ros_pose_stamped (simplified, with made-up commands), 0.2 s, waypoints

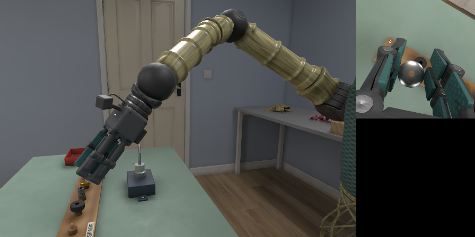R 980 -20 122, 65 12 -75, 20 -98 1, 38. Camera 931 462 313, -28 -94 -19, -96 28 0
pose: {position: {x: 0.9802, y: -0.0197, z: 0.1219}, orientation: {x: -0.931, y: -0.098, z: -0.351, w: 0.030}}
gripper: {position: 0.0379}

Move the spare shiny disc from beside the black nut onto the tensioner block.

pose: {position: {x: 0.9498, y: -0.0523, z: 0.1419}, orientation: {x: -0.933, y: -0.086, z: -0.347, w: 0.027}}
gripper: {position: 0.0333}
